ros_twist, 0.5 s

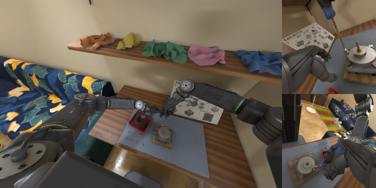R 474 -23 266, -6 -12 -99, -50 87 -7, 18, tips 12 22 104, 20 50 106, 4 56 105, -9 36 47, -18 35 43. L 517 38 127, -8 -32 -94, -58 78 -22, 49, tips 13 -8 104, 20 -70 106, 5 -70 105, -8 -34 55, -18 -33 50. Base. Camera 132 27 753, 66 23 -71, 33 -94 0

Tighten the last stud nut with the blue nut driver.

right_twist: {linear: {x: 0.003, y: 0.024, z: -0.031}, angular: {x: 0.00, y: 0.00, z: 0.32}}
right_gripper: {position: 0.003}
right_thumb: {thumb_x: 0.000, thumb_y: 0.000, thumb_z: 0.000}
right_index: {index_x: 0.000, index_y: 0.000, index_z: 0.000}
right_middle: {middle_x: 0.000, middle_y: 0.000, middle_z: 0.000}
right_ring: {ring_x: 0.000, ring_y: 0.000, ring_z: 0.000}
right_little: {little_x: 0.000, little_y: 0.000, little_z: 0.000}
left_twist: {linear: {x: 0.000, y: 0.002, z: 0.000}, angular: {x: 0.00, y: 0.00, z: 0.00}}
left_gripper: {position: 0.050}
left_thumb: {thumb_x: 0.000, thumb_y: 0.000, thumb_z: 0.000}
left_index: {index_x: 0.000, index_y: 0.000, index_z: 0.000}
left_middle: {middle_x: 0.000, middle_y: 0.000, middle_z: 0.000}
left_ring: {ring_x: 0.000, ring_y: 0.000, ring_z: 0.000}
left_little: {little_x: 0.000, little_y: 0.000, little_z: 0.000}
cmd_vel: {linear: {x: 0.000, y: 0.000}, angular: {z: 0.000}}
